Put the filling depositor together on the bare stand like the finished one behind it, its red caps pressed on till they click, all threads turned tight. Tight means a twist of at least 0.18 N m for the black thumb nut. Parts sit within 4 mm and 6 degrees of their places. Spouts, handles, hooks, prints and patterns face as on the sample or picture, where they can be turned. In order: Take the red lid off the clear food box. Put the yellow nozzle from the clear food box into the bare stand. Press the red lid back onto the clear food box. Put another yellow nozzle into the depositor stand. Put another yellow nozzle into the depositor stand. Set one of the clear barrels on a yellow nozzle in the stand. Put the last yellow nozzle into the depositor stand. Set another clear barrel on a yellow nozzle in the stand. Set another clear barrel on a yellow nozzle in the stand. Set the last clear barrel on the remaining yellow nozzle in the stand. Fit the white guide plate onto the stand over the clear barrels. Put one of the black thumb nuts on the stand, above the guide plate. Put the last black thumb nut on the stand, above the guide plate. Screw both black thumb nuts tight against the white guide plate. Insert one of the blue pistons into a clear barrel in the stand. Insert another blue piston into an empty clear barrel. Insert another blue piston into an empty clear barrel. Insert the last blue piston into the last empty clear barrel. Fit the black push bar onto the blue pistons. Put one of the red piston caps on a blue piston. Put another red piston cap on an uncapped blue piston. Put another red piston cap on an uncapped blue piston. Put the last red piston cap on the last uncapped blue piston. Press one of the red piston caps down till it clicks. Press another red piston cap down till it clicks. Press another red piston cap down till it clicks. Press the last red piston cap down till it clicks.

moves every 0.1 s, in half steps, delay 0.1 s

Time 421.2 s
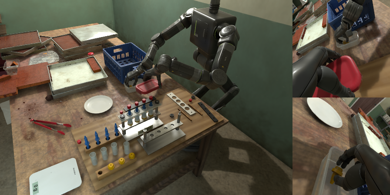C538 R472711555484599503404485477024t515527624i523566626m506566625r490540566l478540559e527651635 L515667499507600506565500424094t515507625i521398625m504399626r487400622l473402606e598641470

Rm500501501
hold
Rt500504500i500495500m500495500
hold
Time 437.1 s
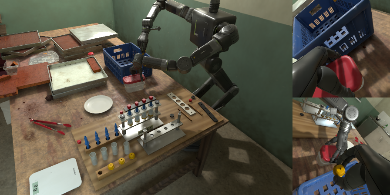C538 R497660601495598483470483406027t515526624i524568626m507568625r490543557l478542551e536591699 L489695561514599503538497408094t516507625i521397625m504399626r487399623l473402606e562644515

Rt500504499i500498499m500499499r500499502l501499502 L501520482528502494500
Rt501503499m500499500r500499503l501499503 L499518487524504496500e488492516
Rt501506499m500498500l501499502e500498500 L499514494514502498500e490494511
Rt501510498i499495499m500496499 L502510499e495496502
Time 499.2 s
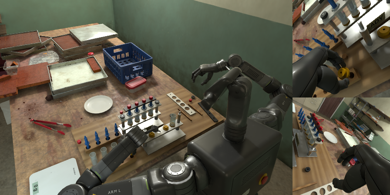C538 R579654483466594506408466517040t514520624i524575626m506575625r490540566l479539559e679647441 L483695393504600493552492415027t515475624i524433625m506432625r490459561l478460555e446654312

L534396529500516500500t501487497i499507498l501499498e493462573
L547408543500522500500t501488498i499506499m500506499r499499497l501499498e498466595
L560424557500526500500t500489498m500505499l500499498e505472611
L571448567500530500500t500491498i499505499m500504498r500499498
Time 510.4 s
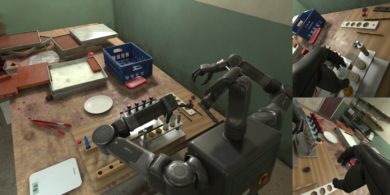C538 R580654483466594506408466517040t514520624i524575626m506575625r490540566l479539559e679647441 L530682433500600500500500400028t515475625i524434626m506432625r491459565l479461558e462652372

L499500498
hold
Lt500499500
hold
Li500501500
Lt500501500i500499500m500499500
Li500498500m500498500
Lt500502500i500497500m500497500
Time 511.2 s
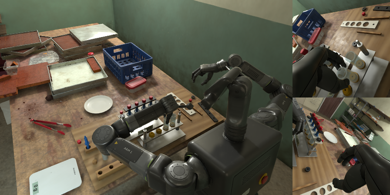C538 R580654483466594506408466517040t514520624i524575626m506575625r490540566l479539559e679647441 L530683433500600500500500400029t515476625i524433626m506432625r491459565l479461558e462652372

Lt500503500i500496500m500497500
Lt500505500i500493500m500495500r500500501l500500501
Lt500503500
Lm500498500
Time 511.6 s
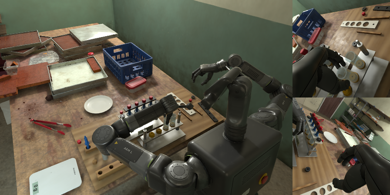C538 R580654483466594506408466517040t514520624i524575626m506575625r490540566l479539559e679647441 L530683433500600500500500400038t515480625i524427626m506427625r491459565l479461559e462652372

Li500500499
L498492496t500501500i500500499m500499500
L493466494
L480438489
L447438475e468464457
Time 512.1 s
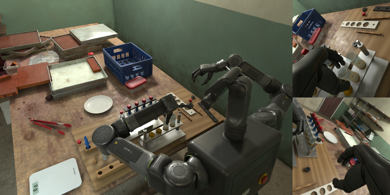C538 R580654483466594506408466517040t514520624i524575626m506575625r490540566l479539559e679647441 L529681433499600500500500400041t515481625i524426625m506425625r491459565l479461559e461651372

L414456459e449478420
L392476449e438496390
L389492446502502499500e447508379
L390504448
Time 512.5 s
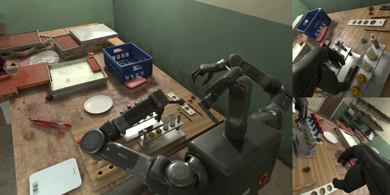C538 R580654483466594506408466517040t514520624i524575626m506575625r490540566l479539559e679647441 L515671426500600500500500400041t515481625i524425625m506425625r491459565l479461559e453647358

L390510448
L390514448500502500500
L390518448
L390522448502502499500
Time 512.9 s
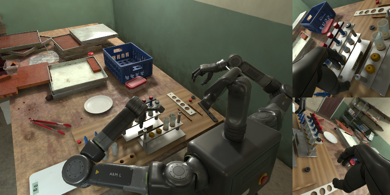C538 R580654483466594506408466517040t514520624i524575626m506575625r490540566l479539559e679647441 L493673416500600501498501400041t515481625i524425625m506425625r491459565l479461559e446649332

L390526450
L392530449
L392536449
L398542451501502502500
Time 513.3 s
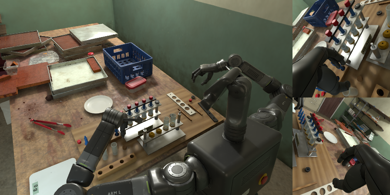C538 R579654483466594506408466517040t514520624i524575626m506575625r490540566l479539559e679647441 L471679407500600502497502400041t515481625i524425625m506425625r491459565l479461559e446649309

L402550456
L418564462
L439572470502500499500
L468552481
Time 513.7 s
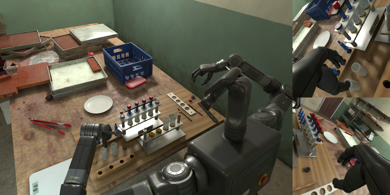C538 R579654483466594506408466517040t514520624i524575626m506575625r490540566l479539559e679647441 L451689398500600502497502400041t515481625i524425625m506425625r491459565l479461559e450648295

L489520494
hold
L504498498
hold
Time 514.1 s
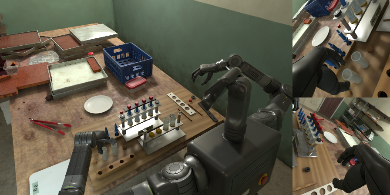C538 R579654483466594506408466517040t514520624i524575626m506575625r490540566l479539559e679647441 L447696396501600503497503400041t515481625i524425625m506425625r491459565l479461559e451648293

L503508497
L504524498498500501500
L503532497t500494500i499504501m500505500
L502522499
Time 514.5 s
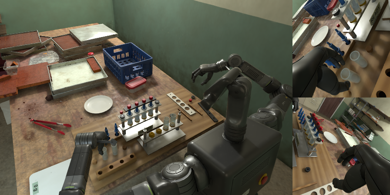C538 R579654483466594506408466517040t514520624i524575626m506575625r490540566l479539559e679647441 L447698396500600503497503400041t515481625i524425625m506425625r491459565l479461559e451648293

L501510497t500494500i500505500m500505500
Lt500495499i500504499m500502499
Lt501484496i499509498m500507498r499500499l500500499
Lt500497499i500502500m500501500r500500501l500500501
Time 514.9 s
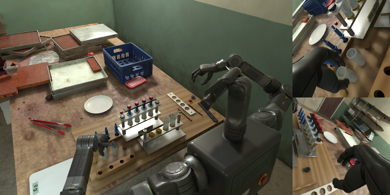C538 R579654483466594506408466517040t514520624i524575626m506575625r490540566l479539559e679647441 L448702395500600502497502400029t515474625i524431625m506431625r491459565l479461559e451649293

Lt501491498i499505499m500505499r500500499l500500499
L500494500t501484495i499509497m500508497r500500497l501500497
L500478500l501499497
L502454499t501486496i499508498m500507498r500500497l501499497
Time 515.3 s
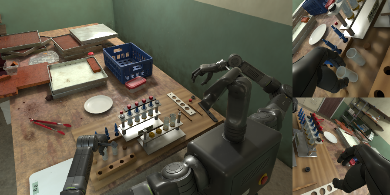C538 R579654483466594506408466517040t514520624i524575626m506575625r490540566l479539559e679647441 L447701395500600502497502400025t515472624i523432625m506432625r490459564l479461558e451649293

L506422499r500500497l501499498
L512400503l500500498e496482506
L529392511t501487497m500506498r500500497l500500498
L547398518t501489497i499507499l500500498
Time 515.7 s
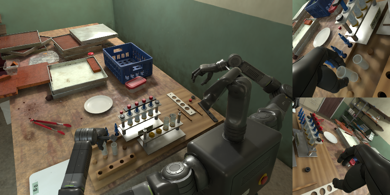C538 R579654483466594506408466517040t514520624i524575626m506575625r490540566l479539559e679647441 L448688396500600502497502400024t515472624i524432625m506432625r490459560l479460555e451647293

L564412526t500490498i499506499m500505499r500499497l500499498
L575420530t500491498i500505499m500504499l500499498
L585432535t500493499i500504499m500503499
L592440536500498500500t500495499i500503499m500502499r499499499l500499499
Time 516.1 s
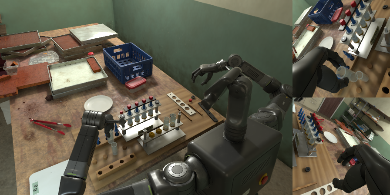C538 R579654483466594506408466517040t514520624i524575626m506575625r490540566l479539559e679647441 L459670401500600502497502400025t515472624i524433625m506432625r490459557l479459552e448646302

L596452539t500496499i499502499m500501499r499499501l500500501e486488587
L598458540t500497500i499501500r500500502l500500502e490480592
L601468541t500498500m500501500r500500503l501501503e496482600
L602478542502498499500t501495499i500503500m500502500e503486606
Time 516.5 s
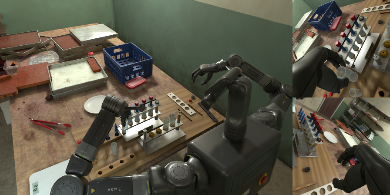C538 R579654483466594506408466517040t514520624i524575626m506575625r490540566l479539559e679647441 L478660409500600502498502400026t515473624i524432625m506432625r490458558l478459552e445644319

L602490542t501495499r500500501e510488607
L604500542t500497499i500502499m500501499e516488606
L601512541t500498499r500501501l500500501
L598528540500498500500i499501500m500501500r500501502
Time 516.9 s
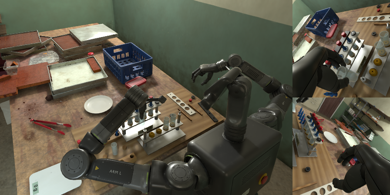C538 R579654483466594506408466517040t514520624i524575626m506575625r490540566l479539559e679647441 L499658418500600503499503400026t515473625i524432626m506432625r490458560l479460554e447641340

L588550536t500496499l500501502
L574568529t500492498i499504499m500503499l501500500
L549582518t501489497i499506498m500505498r500499498l500499498
L526582508t501491498l501499498
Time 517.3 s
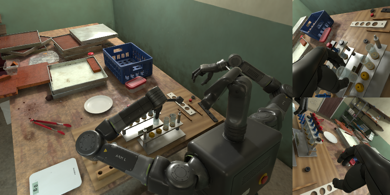C538 R580654483466594506408466517040t514520624i524575626m506575625r490540566l479539559e679647441 L518669426500600502499502400025t515472624i523432625m506432625r490459562l479460556e454646360

L509554500t501490498r500500497l500499498
L501520497t501488498i500506499m500505499r500499497l500499498
L499500498t501488497m500506498
Lt501489497m500505498r500499498l500500498
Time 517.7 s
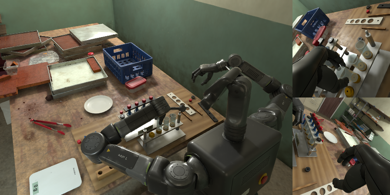C538 R579654483466594506408466517040t514520624i524575626m506575625r490540566l479539559e679647441 L520679427500600502499502400025t515472624i524433625m506432625r490458558l478459553e454650361

Lt500493498i499504499m500504499r499499498
L498500496t500496499i499503499m500502499r499499499
L498504496503500501500t500497500i499502500m500501500r500500501l501500501
L498508496r500501503l501501502
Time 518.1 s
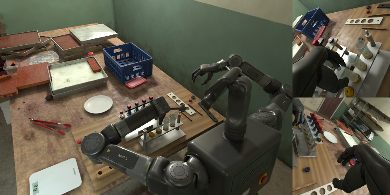C538 R580654483466594506408466517040t514520624i524575626m506575625r490540566l479539559e679647441 L520679427500600503499503400025t515473624i524432625m506432625r490457556l478459551e454651360

L498510496t500495499l501501502
L498512496t500497499l500501502e498500496
L498514496i500502499r500501502
L499512498t500498499i500501499l500500502
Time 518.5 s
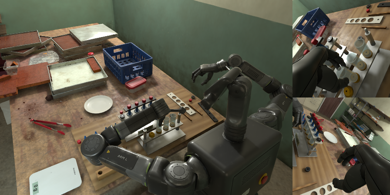C538 R580654483466594506408466517040t514520624i524575626m506575625r490540566l479539559e679647441 L520681427499600503499503400026t515473624i524432626m506432625r490458559l479460553e454651360

Lt500499500m500501500r500501502l501500502
Lt500496499i500502499r500500502
Lt500492499i499504500m500503499r500499500
Lt501488497i499506499m500505498r500499498l500499498
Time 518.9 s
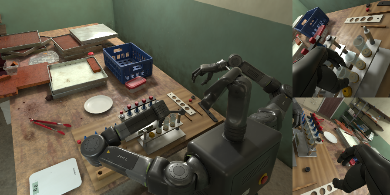C538 R580654483466594506408466517040t514520624i524575626m506575625r490540566l479539559e679647441 L520683427499600504499504400027t515474624i524432625m506432625r490459561l479460556e454652359

Lt501491498i499504499m500504498r500500498l500500498
Lt500498499i500501499m500501499r500501500l500501500
Lt500502500i500499500m500499501r500500502l500500501
Lt500502500i500498500m500498501r500500502
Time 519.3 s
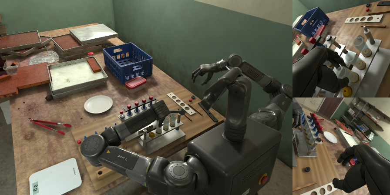C538 R580654483466594506408466517040t514520624i524575626m506575625r490540566l479539559e679647441 L520683427499600504499504400025t515472624i524432625m506432625r490459560l478460554e454652359

Lt500503500i500498500m500498500r500500501
Lt500503500i500497500m500497500
Lt500505500i500496500m500496500r500500501l501500501
Lt500504500i500497500r500500502l501501503
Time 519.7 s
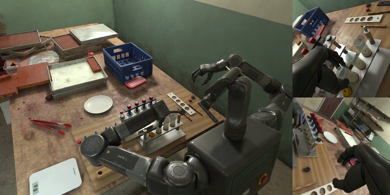C538 R580654483466594506408466517040t514520624i524575626m506575625r490540566l479539559e679647441 L520683427499600504499504400031t515476624i524430625m506429625r490459562l478459555e454652359

Lt500503500
Lr500500502l500501503
L498494496t500502500i500498500m500498500r500500502
L498470496
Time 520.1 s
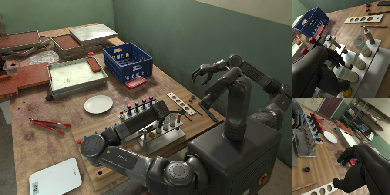C538 R580654483466594506408466517040t514520624i524575626m506575625r490540566l479539559e679647441 L520683427499600504499504400038t515480624i524427625m506426625r490459564l479461559e454652359

L490444493r500501501
L462438484
L431450472
L407472462500502500500
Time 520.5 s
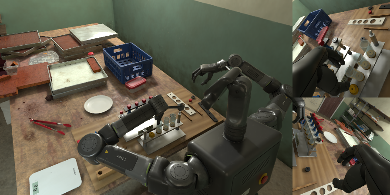C538 R580654483466594506408466517040t514520624i524575626m506575625r490540566l479539559e679647441 L515674425499600504500504400041t515481624i524425625m506425625r490460566l479461559e452648358

L399490459
L399508459
L402516460e485504386
L402522460497502499500
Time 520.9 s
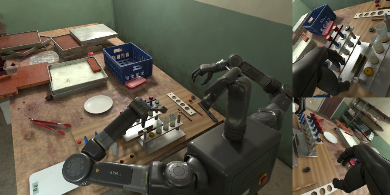C538 R579654483466594506408466517040t514520624i524575626m506575625r490540566l479539559e679647441 L496673417499600504498504400041t515481624i524425625m506425625r490460566l479461559e446648337

L404526461
L404534461
L405540463
L410548465502502499500
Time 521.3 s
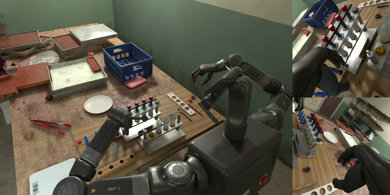C538 R579654483466594506408466517040t514520624i524575626m506575625r490540566l479539559e679647441 L474680409500600503498503400041t515481624i524425625m506425625r490460566l479461559e446649311

L420556468
L436568474
L454572481
L475550489
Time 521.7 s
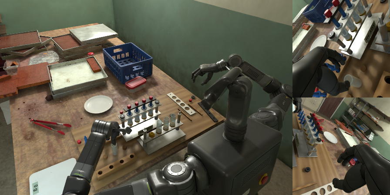C538 R579654483466594506408466517040t514520624i524575626m506575625r490540566l479539559e679647441 L461691404501600503497503400041t515481624i524425625m506425625r490460566l479461559e448649302

hold
hold
hold
L502498499
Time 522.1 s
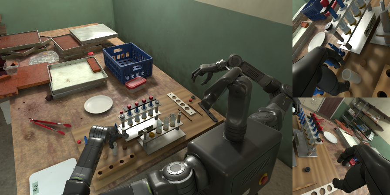C538 R579654483466594506408466517040t514520624i524575626m506575625r490540566l479539559e679647441 L459696403500600503497503400041t515481624i524425625m506425625r490460566l479461559e449650300

L502502499
L502516499
L503530497498502501500t500497500i500502500m500503500
L503530497t500495500i500504500m500505500
L501516497i500504500m500505500
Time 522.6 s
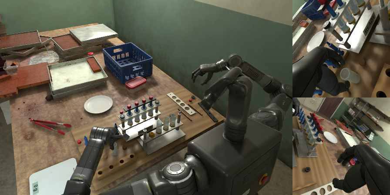C538 R579654483466594506408466517040t514520624i524575626m506575625r490540566l479539559e679647441 L460699403500600503496503400040t515480624i524425625m506425625r490460566l479461559e449651300

L502504499t500496500i500504500m500505500
L502500499t500497500i500504500m500504500
Lt500501500i500499500m500501500
Lt501490498i499505499m500505498r500500499l500500499
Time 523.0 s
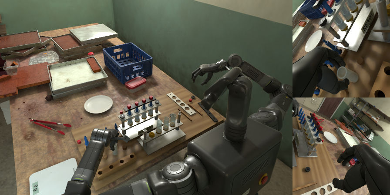C538 R579654483466594506408466517040t514520624i524575626m506575625r490540566l479539559e679647441 L460701403500600502496502400029t515475624i524431625m506432625r490460566l479461559e449651301

Lt502478494i499510498m500511496r500500497l501500497
L501486497t503469489i498516496m500515494
L501466497t502474490i498513496r500500497l501499497
L504434498t502478493i498512497m500512496r500500497l501500498
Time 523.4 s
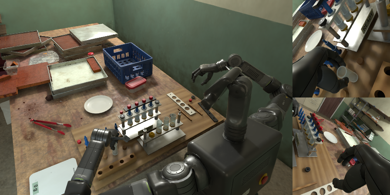C538 R579654483466594506408466517040t514520624i524575626m506575625r490540566l479539559e679647441 L460701403500600502496502400023t516471624i524433625m506434625r490460563l479461557e449651301

L510406502t501483495i499509498m500510497r500500497l500500498
L523390507t500490498i499506499m500506499r500500497l500500498e492478521
L541390513500498500500t499495499i499503499m500504499r500500497l500500498
L556394519t499496499i499502499m500503499r500499498l500499498
